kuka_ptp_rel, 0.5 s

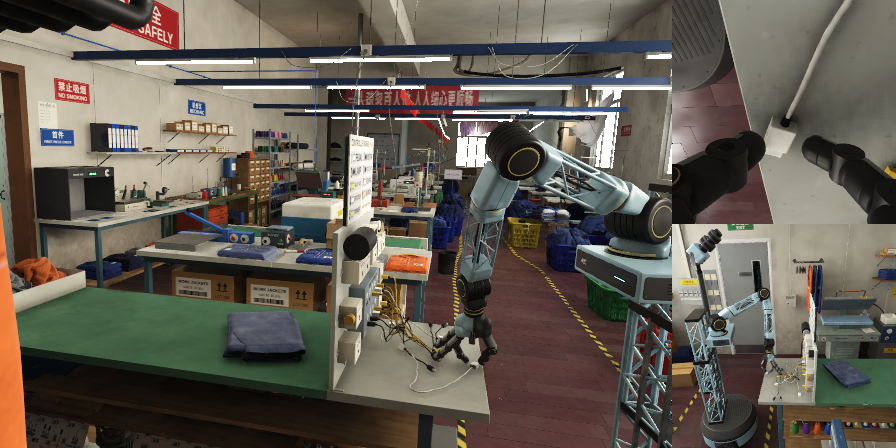R joints -26 65 -31 127 82 15 -56, 475 -101 35, -13 -25 -96, 95 -32 -5, 27, tips 0 -26 176, 30 119 162, 0 24 178, -30 122 159. Torso joints 709. Base. Camera 876 1412 702, 4 -99 -15, -100 -5 3

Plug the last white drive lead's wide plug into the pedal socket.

PTP_REL {A1 0.90, A2 0.67, A3 1.24, A4 -0.54, A5 1.55, A6 -0.98, A7 -1.36}
GRIP(28.2)
